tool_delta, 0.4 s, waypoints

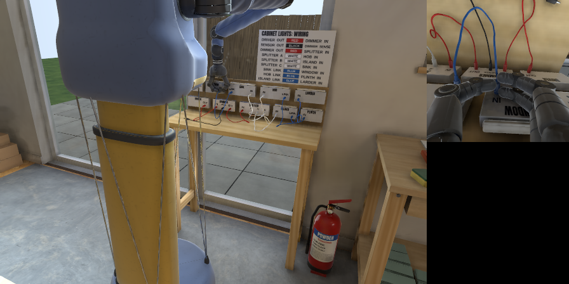R 40 369 1818, 6 99 12, -92 0 40, 2, tips 0 -14 159, 15 7 161, -15 12 161. Camera 1377, 1 37 93, 100 -1 0

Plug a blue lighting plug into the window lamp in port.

R499500501500500500498t500511492i500493494m500490493
